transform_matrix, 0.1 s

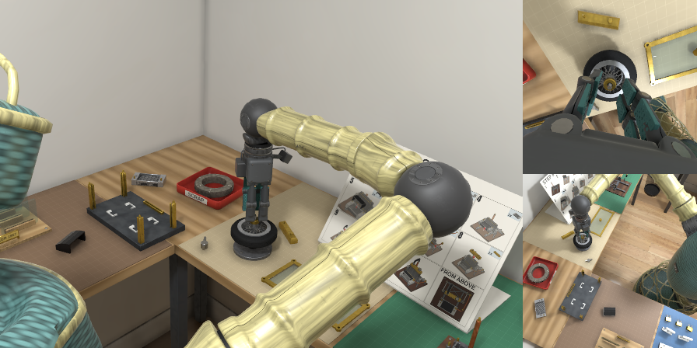R 731 -212 117, 0 0 -100, -92 -40 0, 37. Camera -397 -453 820, 87 18 -47, 23 -97 6
matrix: 0.401 -0.916 0.003 0.731 -0.916 -0.401 -0.004 -0.212 0.005 -0.001 -1.000 0.117; gripper: 0.037

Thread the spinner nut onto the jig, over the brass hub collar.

matrix: 0.525 -0.851 0.004 0.729 -0.851 -0.525 -0.001 -0.201 0.003 -0.002 -1.000 0.136; gripper: 0.040
